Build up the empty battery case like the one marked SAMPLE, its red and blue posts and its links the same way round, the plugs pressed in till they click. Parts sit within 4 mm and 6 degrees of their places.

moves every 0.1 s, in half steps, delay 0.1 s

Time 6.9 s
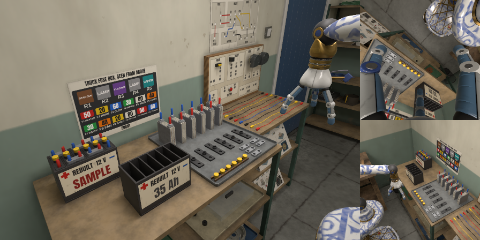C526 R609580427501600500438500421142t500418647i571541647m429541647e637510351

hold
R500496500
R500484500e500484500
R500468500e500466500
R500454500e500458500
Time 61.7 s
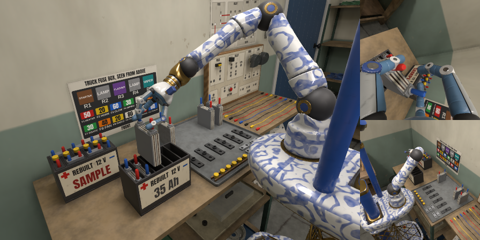C526 R465577417434550444425453546052t500456645i502501636m452529646e577506464

hold
R505494502
hold
hold
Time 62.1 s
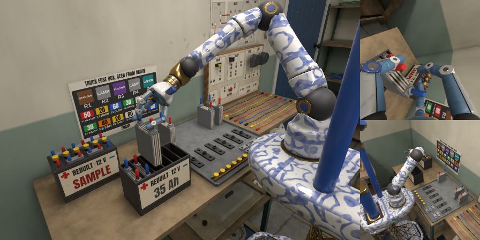C526 R465577417434550444425453546052t500456645i502501636m452528646e577506464

hold
R506496499504500500500
R506502499
R506508499
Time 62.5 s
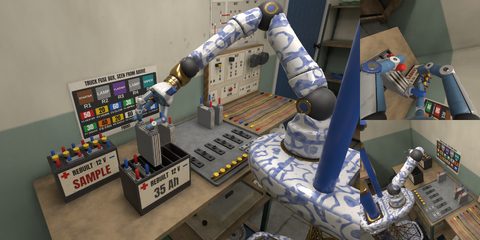C526 R465577417434550444425452546052t500456645i502501636m452529646e577506465

R504510500
R504512500
R505512497
R506508499
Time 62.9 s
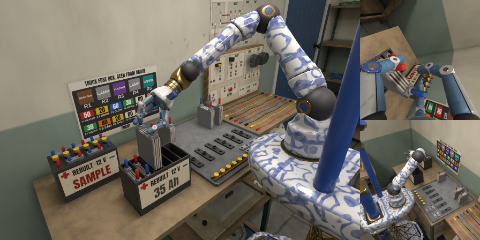C526 R465581416434550444425452546052t500456645i502501636m452529646e576509467

R504504500
hold
R504496500
hold
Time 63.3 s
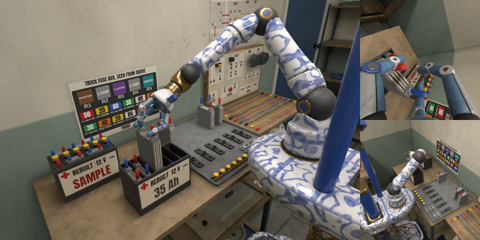C526 R465583416434550444425452546052t500456645i502501636m452529646e575511469

hold
R503518501
R503546503
R503570505
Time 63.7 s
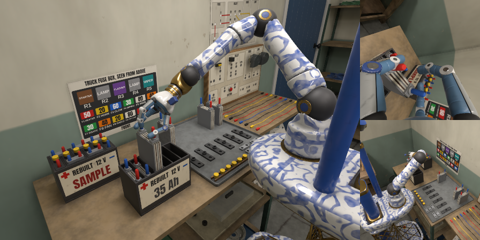C526 R465587416434550444425452546052t500456645i502501636m452529646e575512470

R503578503
R505582502
R505582502
R503572503
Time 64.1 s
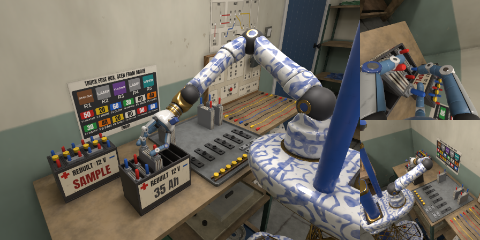C526 R465605416434550444425452545052t500456645i502501636m452529646e570530482

R503556503
R503538503
R503522503
R503508503
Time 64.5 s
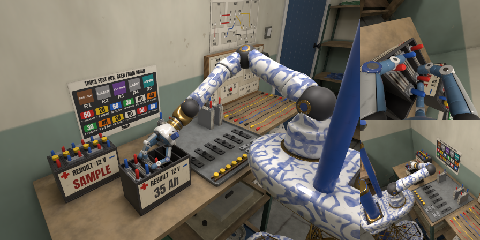C526 R465617416434550444425452545052t500457645i502501636m452529646e567545488

Rt500519497m525477496
hold
hold
R502500504503500501500t500509499m514488500
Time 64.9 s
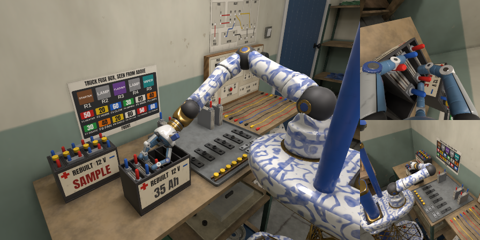C526 R465618416434550443425452546051t500458645i502501636m453530646e567546489

R502498504t500500499m500500501
R502496504t500499500i501501500m500500501
R502494504t500498500i502501501m500500501
R503490503t500499500i503502500m500499500
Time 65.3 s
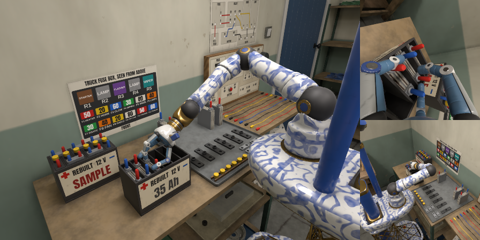C526 R465617416434549444425452546056t500455645i503501636m450532646e567547489

R503488501t500499500i503502501m500499500
R501488502t500493500i516509506m494502500
R501486502t500486501i529517509m487504500
Rt500479500i539523509m482507500
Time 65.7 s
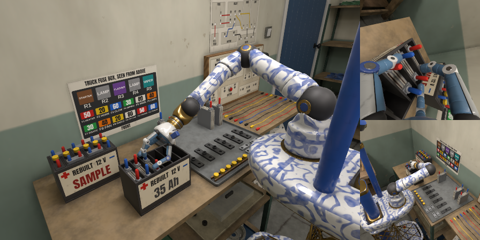C526 R465615416434550444425451546063t500451645i507504637m449532646e568544488

Rt500481500i538522505m487506500
Rt500493500i527515502m495502500
Rt500502501i515509500m502499500
Rt500506500m504498500
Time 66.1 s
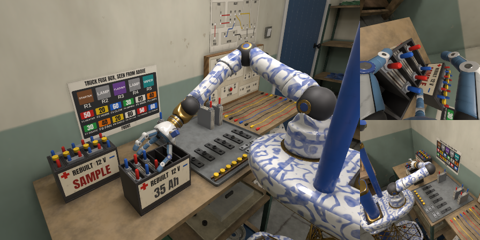C526 R465614416434550444425452545122t500430646i552530647m432539646e568543488

Rt500504500m504498500
Rm504498500
Ri501500500m504498500
Rm504498500
Rm504498500
Rm504497500
hold
R498484501t500492500i507504500m496502500
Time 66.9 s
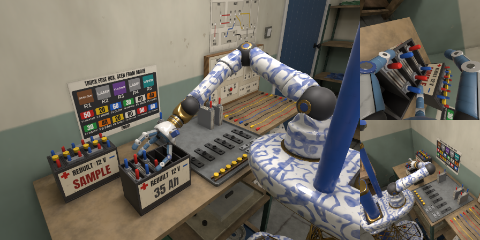C526 R465614416434550444425452545115t500435646i556532647m442534647e568543488

R499458503m494504500
R501438517499508498500
R503430545497520497500
R503442573495530498500
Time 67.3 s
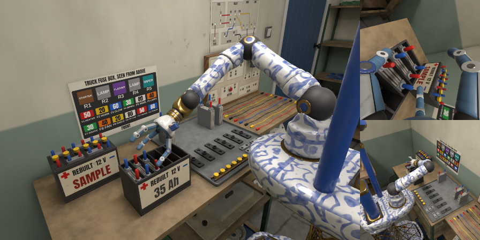C526 R465606418433550446426452547128t500428646i562536647m438536647e570534485

R502462596494536496500
R504478604495540494500
R502482605497544493500e553508524
R505482606497544495500e548514522
